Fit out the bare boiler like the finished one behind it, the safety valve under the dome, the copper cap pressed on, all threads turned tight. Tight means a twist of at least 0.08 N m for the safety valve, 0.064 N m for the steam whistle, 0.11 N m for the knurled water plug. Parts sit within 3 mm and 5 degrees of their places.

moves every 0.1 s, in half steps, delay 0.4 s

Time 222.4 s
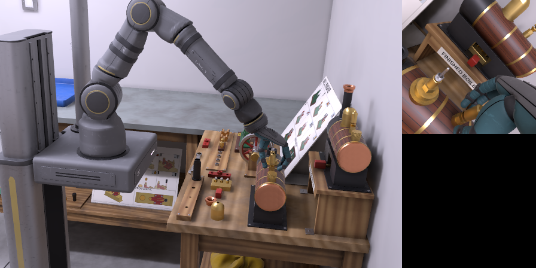C520 R552622530500600500599500485028t512519604i520559605m505559605e466530554

Rt500501500
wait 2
R500500500500502500500i500501500
R500500500500504500500t500506499i500498500m500497499
R500500500500506500500t500501500i500499500m500499500
R500500498500500500500t500505499i500498500m500498500
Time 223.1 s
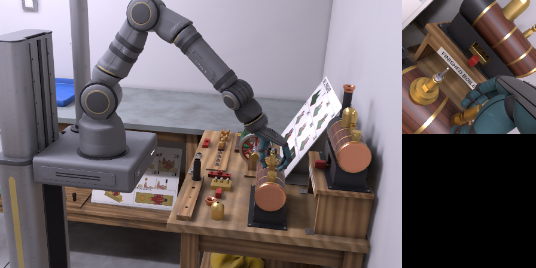C520 R552622530500600500599500485028t513519604i520560605m505560605e466530554

R500500500500472500500t500498500i500500501m500501500e501502474
R500500498500438500500
R500498498500410500500
R502498498502392498500
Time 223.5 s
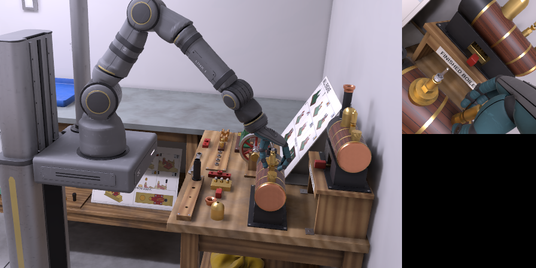C520 R552622530500600500598500482024t513522604i520559605m505558605e466530554

R502498500502384498500i500500499
R500498500502380498500
R500498500502380500500
R498500498500382500500
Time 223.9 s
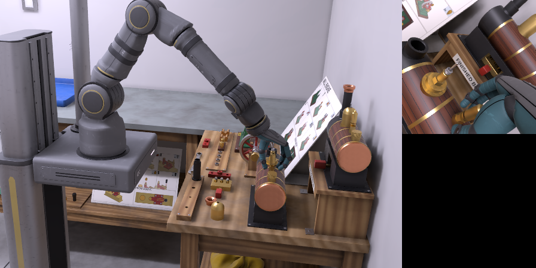C520 R552622530499600499598501520026t513520604i520559606m505559605e467531547

R498502498500382500500
R498500500500382500500
R498500500502404502500
R498498500500444502500
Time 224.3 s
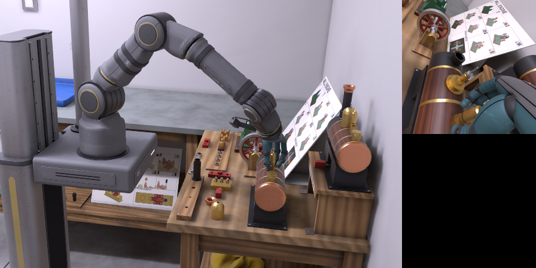C520 R553622531500600500559500580026t513520604i520559605m505559605e474538537

hold
R498498500500496500500
hold
hold
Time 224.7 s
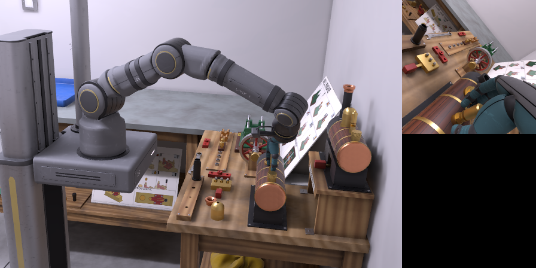C520 R552622530500600500497500600026t513520604i520559605m505559605e485553531

hold
Rt500504500i500496500m500496500
hold
Rm500496500
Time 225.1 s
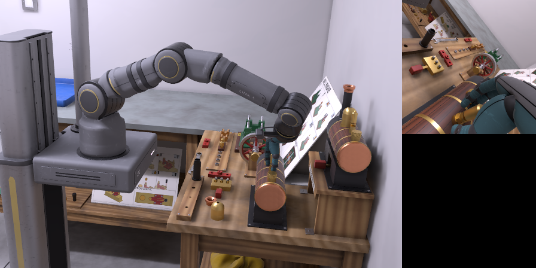C520 R552622530500600500493500600026t513520604i520559605m505559605e487556531

Rt500503500i500496500m500496500
Rt500503500m500496500
Ri500496500m500496500
Rt500503500i500496500m500496500
Rt500503500i500496500m500496500
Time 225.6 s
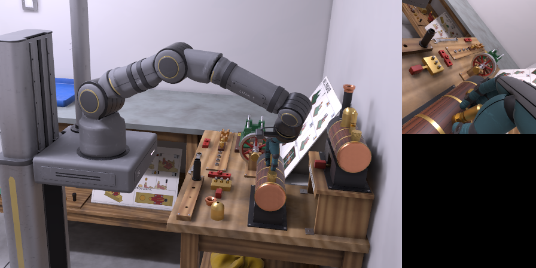C520 R552622530500600500493500600019t513524604i520555605m505555605e487556531

Rt500503500i500496500m500496500
Rt499498500i500496500m500501500
Ri500495500
Rt500506498i499498499m500497499
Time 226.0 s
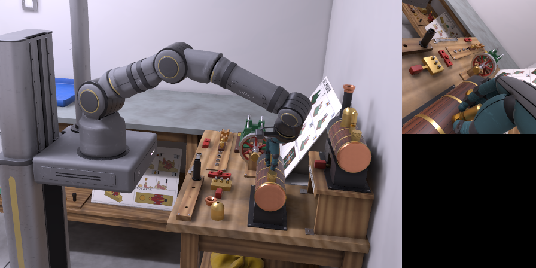C520 R552622530500600500493500600012t513526604i520551605m505550605e487556531

Rt501516495i498494497m500492497
Rt501516495
R502498500500514500500t501517495i498493497m500492497e495486508
R502498500500538500500t501517494i498492497m500491496
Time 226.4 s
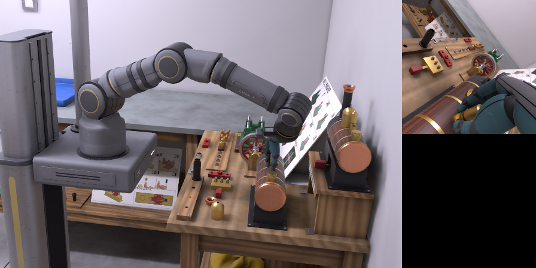C520 R552622530500600500493500600010t513526604i520547606m505550605e487556531

R502498500500562500500
R502498500500572500500t502518493i499491496m499490495
R502498500500576500500t503520492
R502500500500576500500t505522491i498491496m498488494
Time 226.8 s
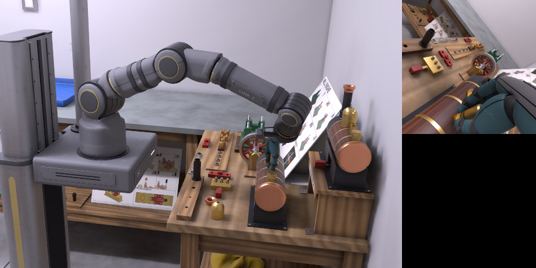C520 R552622530500600500494500600006t513529604i519547605m505548605e486555531

R502498500500576500500t506524489m498486492
R504498498500576500500t508524489
R506498499498576500500
R506498501498576500500t510522490i497492496m503489494
